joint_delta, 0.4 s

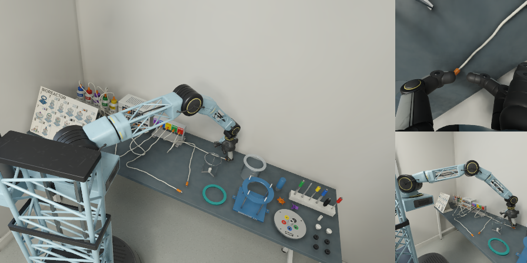R joints 44 74 -2 58 5 38 -74, 710 -641 835, 13 -11 -98, 89 45 7, 21, tips 0 -23 158, 30 123 158, 0 21 160, -30 125 157. Torso joints 649. Base. Camera -588 -432 2015, 78 1 -62, 15 -97 17

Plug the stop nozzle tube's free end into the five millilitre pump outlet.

R501528502482499488501493t500505500i500502498m500495500r500500500 B500500500
